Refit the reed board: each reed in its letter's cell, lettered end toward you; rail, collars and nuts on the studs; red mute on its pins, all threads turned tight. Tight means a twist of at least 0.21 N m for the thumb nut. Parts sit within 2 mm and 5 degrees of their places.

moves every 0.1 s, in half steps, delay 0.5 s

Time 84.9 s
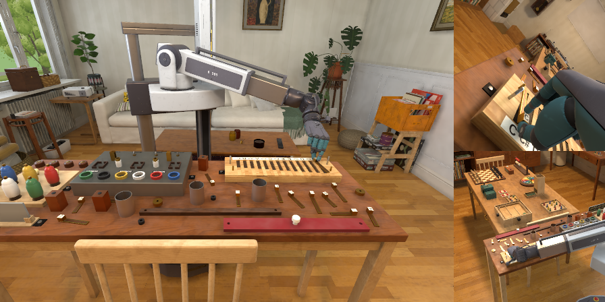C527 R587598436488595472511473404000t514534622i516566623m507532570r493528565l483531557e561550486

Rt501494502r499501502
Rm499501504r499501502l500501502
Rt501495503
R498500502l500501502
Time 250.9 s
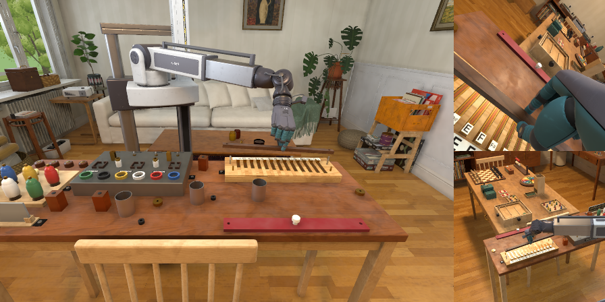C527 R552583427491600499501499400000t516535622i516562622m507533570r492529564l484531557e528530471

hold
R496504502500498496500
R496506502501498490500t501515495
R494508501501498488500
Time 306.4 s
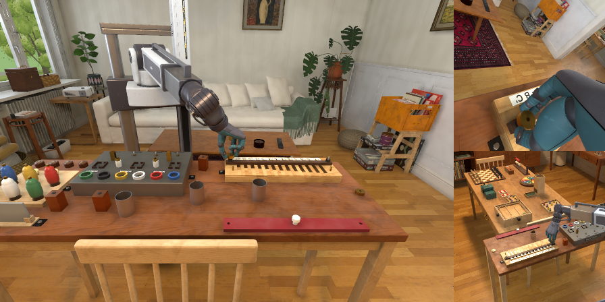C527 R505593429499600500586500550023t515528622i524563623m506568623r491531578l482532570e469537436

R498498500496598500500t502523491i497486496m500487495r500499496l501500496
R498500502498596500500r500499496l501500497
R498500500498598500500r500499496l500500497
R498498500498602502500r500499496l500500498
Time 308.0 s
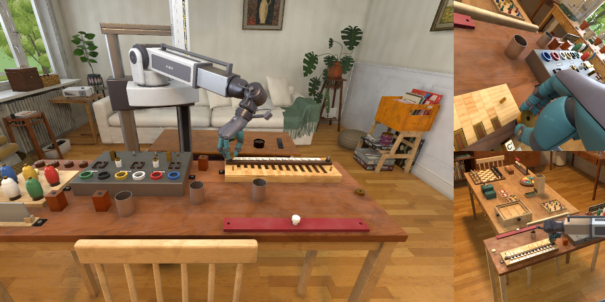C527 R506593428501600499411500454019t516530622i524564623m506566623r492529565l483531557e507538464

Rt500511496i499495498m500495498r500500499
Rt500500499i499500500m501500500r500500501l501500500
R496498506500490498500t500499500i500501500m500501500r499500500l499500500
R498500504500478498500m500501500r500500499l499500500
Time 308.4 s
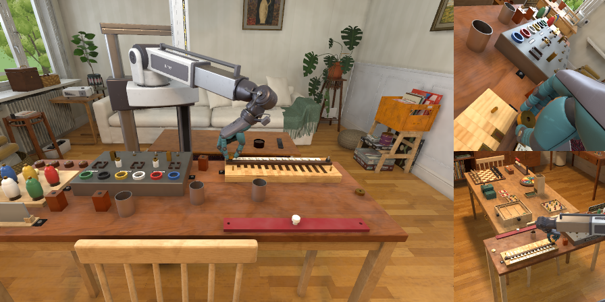C527 R506593428500600499401500490019t515530622i524563623m506565623r492529564l483531556e512538454

R498500502500450500500t499500500m500501500r500500499l500500501
R500502502502412500500i500501500m500502500l501500500
R500502504500388500500t500495500i500505500m500505500r500500501l501500502
R498500504500382498500t500495500i500507500m500505500r500500503l500501505
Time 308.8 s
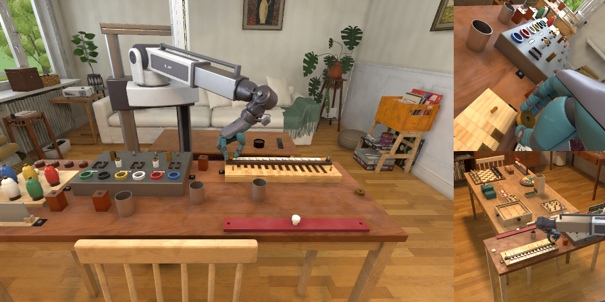C527 R506593428500600500401500490021t515529622i524564622m507566623r492529564l483531556e512538454

R498500504500380498500i500505500r499501510l500500506
R498500504498380498500t500499500m500501500l499501510
R498500504498382498500r499501505l500500505
R498500506498386498500r500502505l500501507
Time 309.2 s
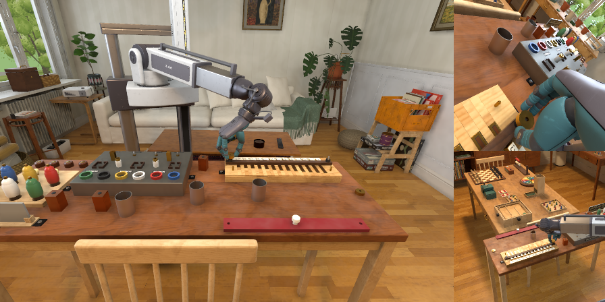C527 R506593428500600500411500454024t515527622i524565623m507568623r492529564l483531556e507538463

R496498504498392498500r500501503l500501502
R496498502498398498500r500501503l500501502
R496498500500404496500l500501502
R496498500500402496500l500500503
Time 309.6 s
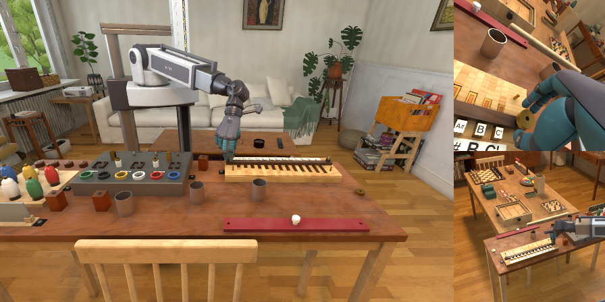C527 R506593428500600501478501402034t515523622i524572623m507572623r492529572l483531563e487537475

R496498500500400496500
R496498500500394496500
R496498500500386496500
R498498498500382498500
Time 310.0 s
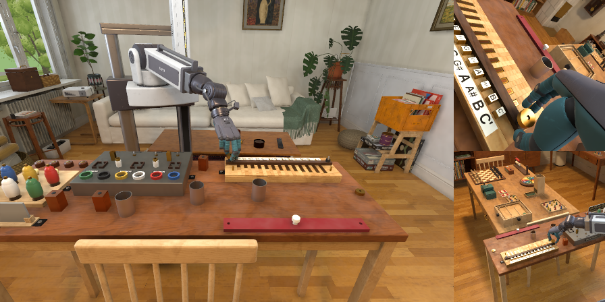C527 R506593429498600501555501416034t515523622i524572623m507572623r492531577l482532567e470537472

R498500498502382498500t500501500i500501500
R498500498502396498500t500504500i500497500m500496500
R496498498502414498500t500505500i500496500m500495500
R498498500502442500500t500505500m500495500
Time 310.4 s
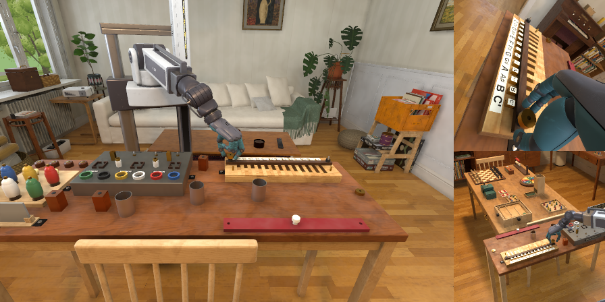C527 R505593429499600500597501476034t515523622i524572623m507572623r492531578l482532570e462537457

R498498500502468500500t500504500i500496500m500495500
R498500502502486500500t500501500i500496500m500495500
Rt500499500i500496500m500499500
Ri500496500
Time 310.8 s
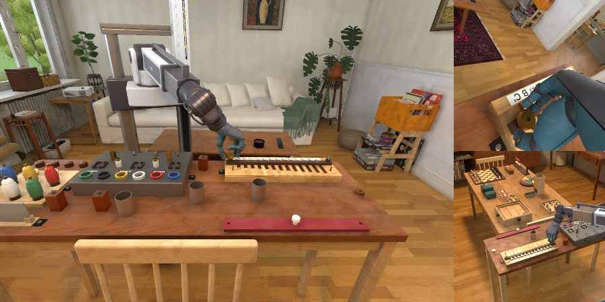C527 R505593429500600499583501555032t515524622i524572623m507571623r492531578l482532570e469537436

R498500500500502500500i500496500
R498500500500512500500t500503499i500499500m500498499
R498500502498528498500t501513497i499495499m500493498r500499498l501500499
R498502502498558500500t502522493i498490498m499488496r500499496l501499496
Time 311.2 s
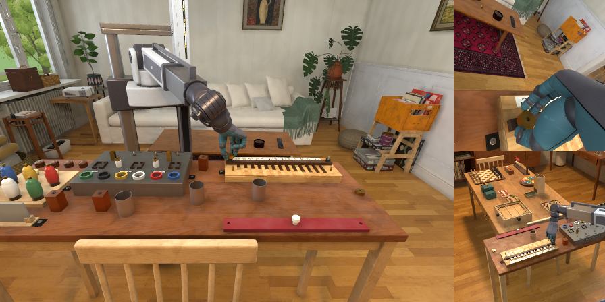C527 R505593429500600500564500577023t515528622i524566623m507566623r492531578l482532570e475537430

R498500502500590500500t503526490i498487496m499486494l502499496
R498500502500608500500t503524490r500499496l502499496
R498500502498610500500t503525490i498486496m499485494r500499496l502500496
R498500502496612500500r500499496l501499496
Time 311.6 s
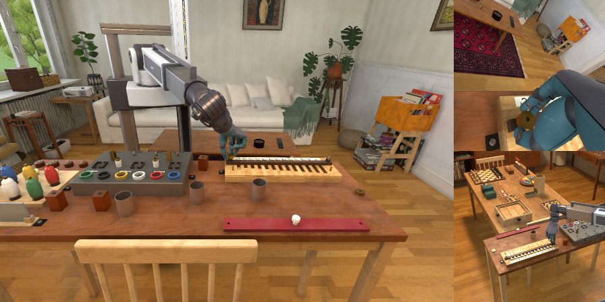C527 R505593429500600500566500575023t515527622i524564623m507566623r492531578l482532570e474537430

R498500502496612500500t503524490m499484494r500499496l501499496
R498500500498608500500r500499496l500499496
R498500500498600500500
R498500502498596500500r500499496
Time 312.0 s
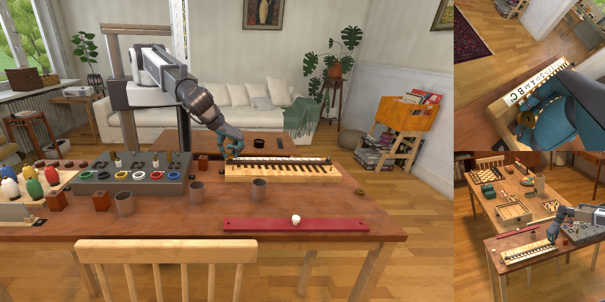C527 R505593429499600501597500525018t515531622i524562623m506565623r492530575l483531566e465537443

R498500502498594502500r500499496l500501499
R498500502498598502500
R498500500498604502500
R496500500498612504500t502523491r500500497l500501499
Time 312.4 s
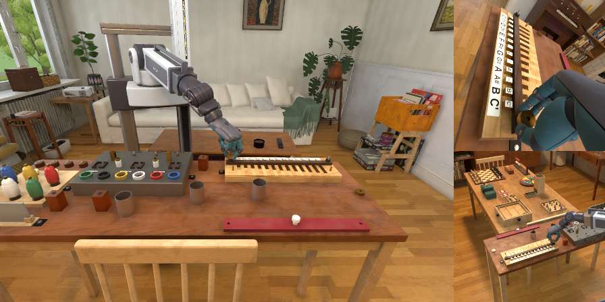C527 R506593429500600501584501446018t515531622i525563623m506565623r492529570l484530561e464537464

R496500500500614504500
R496500500500612502500
R496500502500612502500
R496500502500614502500
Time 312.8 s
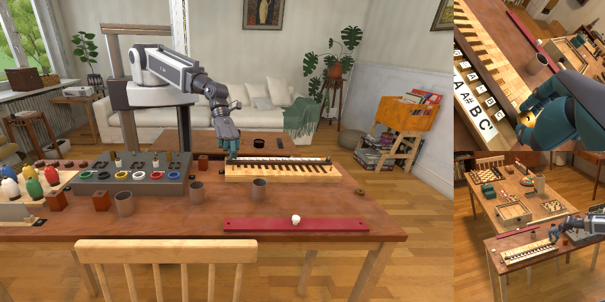C527 R506593429501600501529501404018t516531622i525563623m506565623r492528567l483530558e474537475

R496500502502612502500t501524490r500501498
R496500502502604500500
R496500504500564500500
R498500504500524502500
